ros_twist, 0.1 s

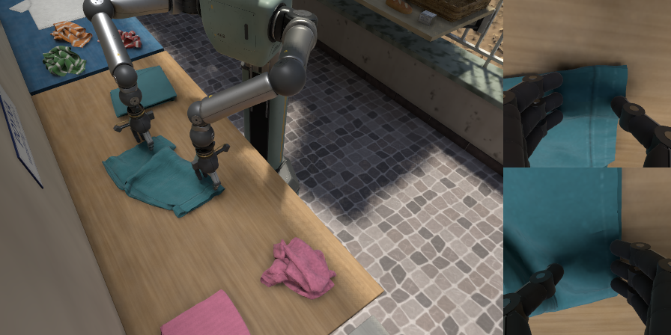R 520 -178 886, -1 0 -100, -38 -93 0, 50, tips 0 -34 145, 23 32 146, 0 33 147, -23 33 146. L 543 152 886, 0 1 -100, 39 92 0, 51, tips 0 35 145, 23 -34 146, 0 -33 147, -23 -34 147. Base. Camera 1120 700 1898, -54 -34 -77, -53 85 -1

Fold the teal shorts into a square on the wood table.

right_twist: {linear: {x: 0.003, y: -0.001, z: -0.073}, angular: {x: 0.00, y: 0.00, z: 0.00}}
right_gripper: {position: 0.050}
right_thumb: {thumb_x: 0.000, thumb_y: 0.000, thumb_z: 0.000}
right_index: {index_x: 0.000, index_y: 0.000, index_z: 0.000}
right_middle: {middle_x: 0.000, middle_y: 0.000, middle_z: 0.000}
right_ring: {ring_x: 0.000, ring_y: 0.000, ring_z: 0.000}
left_twist: {linear: {x: 0.004, y: -0.001, z: -0.070}, angular: {x: 0.00, y: 0.00, z: 0.00}}
left_gripper: {position: 0.050}
left_thumb: {thumb_x: 0.000, thumb_y: 0.000, thumb_z: 0.000}
left_index: {index_x: 0.000, index_y: 0.000, index_z: 0.000}
left_middle: {middle_x: 0.000, middle_y: 0.000, middle_z: 0.000}
left_ring: {ring_x: 0.000, ring_y: 0.000, ring_z: 0.000}
cmd_vel: {linear: {x: 0.000, y: 0.000}, angular: {z: 0.00}}
